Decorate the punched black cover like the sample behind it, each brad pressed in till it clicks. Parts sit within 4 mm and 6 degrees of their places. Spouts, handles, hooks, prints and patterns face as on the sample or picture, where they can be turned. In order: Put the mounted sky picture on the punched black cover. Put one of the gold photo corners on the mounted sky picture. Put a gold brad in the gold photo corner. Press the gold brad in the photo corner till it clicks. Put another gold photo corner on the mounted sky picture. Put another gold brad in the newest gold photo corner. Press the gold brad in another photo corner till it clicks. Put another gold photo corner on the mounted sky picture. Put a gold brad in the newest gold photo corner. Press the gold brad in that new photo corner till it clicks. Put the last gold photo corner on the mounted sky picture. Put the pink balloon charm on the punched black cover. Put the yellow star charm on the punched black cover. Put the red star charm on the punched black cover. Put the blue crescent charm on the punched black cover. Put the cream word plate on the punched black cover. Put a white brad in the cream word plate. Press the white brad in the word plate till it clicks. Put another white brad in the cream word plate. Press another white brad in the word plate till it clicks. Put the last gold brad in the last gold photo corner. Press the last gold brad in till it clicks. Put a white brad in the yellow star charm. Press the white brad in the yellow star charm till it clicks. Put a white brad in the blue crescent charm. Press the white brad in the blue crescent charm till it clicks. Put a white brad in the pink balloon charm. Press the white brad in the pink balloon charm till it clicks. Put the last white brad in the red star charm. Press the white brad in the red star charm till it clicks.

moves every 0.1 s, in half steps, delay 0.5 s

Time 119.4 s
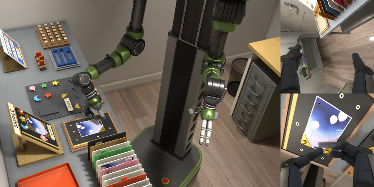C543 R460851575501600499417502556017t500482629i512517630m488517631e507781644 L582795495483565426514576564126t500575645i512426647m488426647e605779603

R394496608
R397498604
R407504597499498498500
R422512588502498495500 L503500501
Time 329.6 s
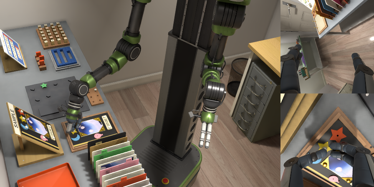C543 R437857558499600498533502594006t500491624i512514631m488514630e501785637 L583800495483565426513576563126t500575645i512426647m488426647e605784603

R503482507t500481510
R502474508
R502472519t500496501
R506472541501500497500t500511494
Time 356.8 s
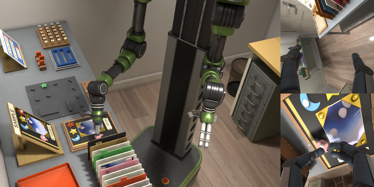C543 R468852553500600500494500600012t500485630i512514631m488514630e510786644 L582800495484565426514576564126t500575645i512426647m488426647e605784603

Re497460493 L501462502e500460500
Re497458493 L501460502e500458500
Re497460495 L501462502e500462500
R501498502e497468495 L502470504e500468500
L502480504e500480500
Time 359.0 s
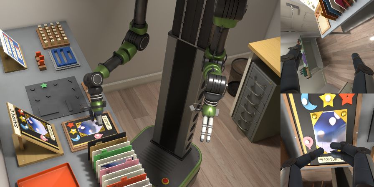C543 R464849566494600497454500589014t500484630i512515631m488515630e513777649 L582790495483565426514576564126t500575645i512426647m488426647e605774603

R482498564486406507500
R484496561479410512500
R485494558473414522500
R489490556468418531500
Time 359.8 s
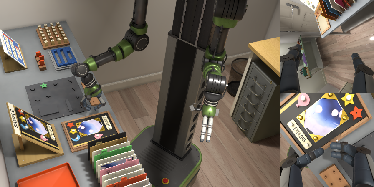C543 R458849587497597474400498505014t500484630i512515631m488515630e512777649 L582790495484565426514576564126t500575645i512426647m488426647e605774603

R484494559503412530500
R482494560513410523500
R482496560522410518500
R480498560530412512500
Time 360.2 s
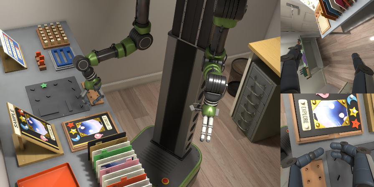C543 R456847595495590456410477463014t500484630i512515631m488515630e518776652 L582790495483565426514576564126t500575645i512426647m488426647e605774603

R481500562534412506500
R479502563538414495500
R477504564541418485500
R478510561542424471500
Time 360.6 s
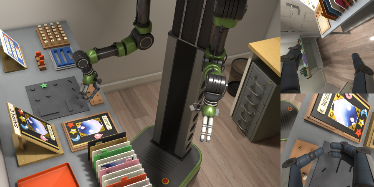C543 R453846605502590457443466425014t500484630i512515631m488515630e519776652 L582790495484565426514576564126t500575645i512426647m488426647e605774603

R477516559540432459500
R479526554535442452500
R481532549527456454500
R487536542516472468500
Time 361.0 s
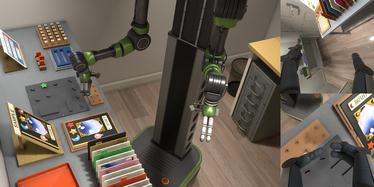C543 R450846615516596479487481403014t500484630i512515631m488515630e515777650 L582790495484565426514576564126t500575645i512426647m488426647e605774603

R491534533
R498524523
hold
R502502504501500502500
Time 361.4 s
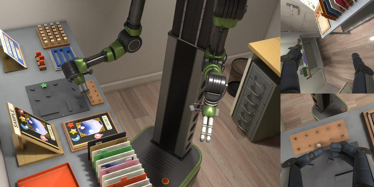C543 R447850625540591510522501403014t500484630i512515631m488515630e503776644 L582790495484565426514576564126t500575645i512426647m488426647e605774603

R501500502
hold
hold
hold
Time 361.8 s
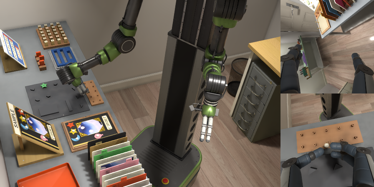C543 R445855631548586518531502405014t500484630i512515631m488515630e495774640 L582790495484565426514576564126t500575645i512426647m488426647e605774603

hold
R504508500
R505516502
R507524501
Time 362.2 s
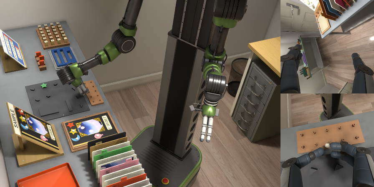C543 R445855631548586518531503405014t500484630i512515631m488515630e495774640 L582790495484565426514576564126t500575645i512426647m488426647e605774603

R507524501
R505518502
hold
hold
hold
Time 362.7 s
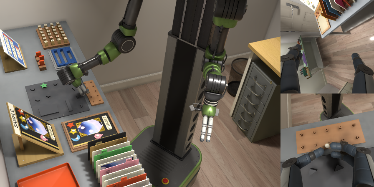C543 R446856631548586518531503405014t500484630i512515631m488515630e495774640 L582790495484565426514576564126t500575645i512426647m488426647e605774603

R503500501
hold
hold
Rt500505500i500494499m500495500
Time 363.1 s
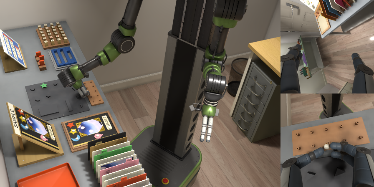C543 R446859631548586518531503405014t500484630i512515631m488515630e494774640 L582790495484565426514576564126t500575645i512426647m488426647e605774603

R504502503499500498500
Rt500505500m500495500
R503502501t500505500i500495500m500495500
Rt500505500i500495500m500495500
Rt500499500i500501500m500495500
Rt500501499i500498498m500500499
Rt500503498i500496498m500500499
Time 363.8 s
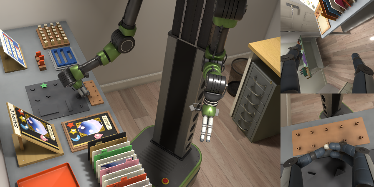C543 R446859631548586518531503405007t500487629i512511631m488512631e494774640 L582790495484565426514576564126t500575645i512426647m488426647e605774603

Ri500496498
R503500501
R503498501
R503496501
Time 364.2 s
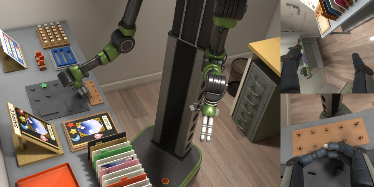C543 R446859631548586518531503405001t500490630i512510632m488507631e494774640 L582790495484565426514576564126t500575645i512426647m488426647e605774603

R503494501
R503490501t500502499i500497498
R501486502m500501500
R501482502
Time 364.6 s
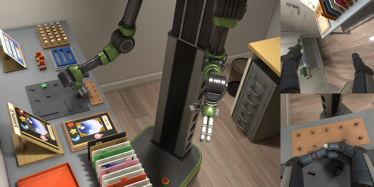C543 R446859631548586518531503405001t500489629i512510631m488507630e494774640 L582790495484565426514576564126t500575645i512426647m488426647e605774603

R501482502
R500484500
hold
hold
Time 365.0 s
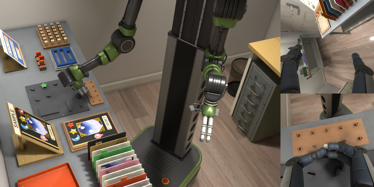C543 R447859631548586518531503405001t500490629i512510631m488507630e494774640 L582790495484565426514576564126t500575645i512426647m488426647e605774603

hold
R503498501
hold
hold
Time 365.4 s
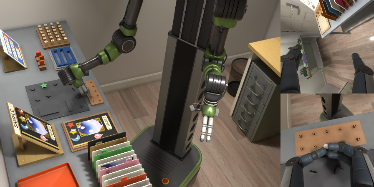C543 R447856631548586518531503405002t500490629i512510631m488507630e496775640 L582790495484565426514576564126t500575645i512426647m488426647e605774603

hold
R502482499500498504500
R500466491497496508500
R494460463495492518500
R486466429491486527500
R479478395487480537500
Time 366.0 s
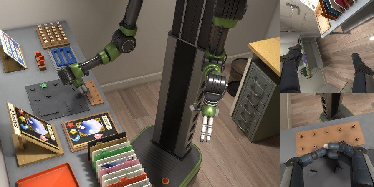C543 R447856631548586518531503405002t500490629i512510631m488507630e496775641 L582790495484565426514576564126t500575645i512426647m488426647e605774603

R477488373481476544500
R476494361478474551500
R474496357473472555500
R474498357469472557500t500503499m500499500
